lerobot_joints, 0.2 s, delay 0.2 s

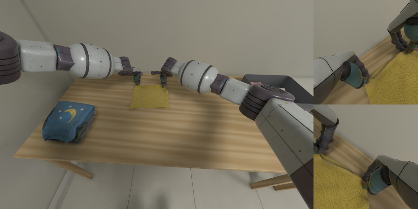R joints 95 25 -80 73 40 -61 56, 928 -52 811, 1 0 -100, 100 2 1, 0, tips 23 49 151, 29 71 154, 6 67 153. L joints 121 31 -123 79 56 -34 68, 927 145 830, 7 0 -100, -99 14 -7, 0, tips 21 -51 153, 30 -63 154, 6 -63 155. Torso joints 443. Base. Head 0 49. Camera 212 0 1395, 66 0 -75, 0 -100 0
{"right_j1.pos": 95.1, "right_j2.pos": 24.6, "right_j3.pos": -80.3, "right_j4.pos": 73.3, "right_j5.pos": 40.5, "right_j6.pos": -60.5, "right_j7.pos": 56.4, "right_grip.pos": 0, "right_thumb_x.pos": 23.2, "right_thumb_y.pos": 49.5, "right_thumb_z.pos": 151.4, "right_index_x.pos": 28.9, "right_index_y.pos": 71.4, "right_index_z.pos": 154.3, "right_middle_x.pos": 5.6, "right_middle_y.pos": 67.4, "right_middle_z.pos": 153.0, "left_j1.pos": 120.9, "left_j2.pos": 30.6, "left_j3.pos": -123.1, "left_j4.pos": 78.9, "left_j5.pos": 55.7, "left_j6.pos": -34.0, "left_j7.pos": 68.4, "left_grip.pos": 0, "left_thumb_x.pos": 21.0, "left_thumb_y.pos": -51.4, "left_thumb_z.pos": 152.6, "left_index_x.pos": 29.5, "left_index_y.pos": -62.6, "left_index_z.pos": 154.2, "left_middle_x.pos": 5.7, "left_middle_y.pos": -62.5, "left_middle_z.pos": 155.4, "t1.pos": 442.7, "forward.pos": 0.0, "left.pos": 0.0, "turn_left.pos": 0.0, "pan.pos": -0.1, "tilt.pos": 48.7}

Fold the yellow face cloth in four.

{"right_j1.pos": 95.6, "right_j2.pos": 26.7, "right_j3.pos": -80.9, "right_j4.pos": 77.9, "right_j5.pos": 38.3, "right_j6.pos": -61.5, "right_j7.pos": 59.4, "right_grip.pos": 0, "right_thumb_x.pos": 24.3, "right_thumb_y.pos": 72.5, "right_thumb_z.pos": 142.4, "right_index_x.pos": 28.7, "right_index_y.pos": 53.2, "right_index_z.pos": 147.2, "right_middle_x.pos": 6.1, "right_middle_y.pos": 61.8, "right_middle_z.pos": 150.3, "left_j1.pos": 120.9, "left_j2.pos": 30.5, "left_j3.pos": -123.1, "left_j4.pos": 78.9, "left_j5.pos": 55.6, "left_j6.pos": -34.0, "left_j7.pos": 68.5, "left_grip.pos": 0, "left_thumb_x.pos": 24.8, "left_thumb_y.pos": -77.5, "left_thumb_z.pos": 140.8, "left_index_x.pos": 28.8, "left_index_y.pos": -45.3, "left_index_z.pos": 146.1, "left_middle_x.pos": 6.4, "left_middle_y.pos": -51.0, "left_middle_z.pos": 148.7, "t1.pos": 442.9, "forward.pos": 0.0, "left.pos": -0.2, "turn_left.pos": 0.0, "pan.pos": -0.1, "tilt.pos": 48.7}
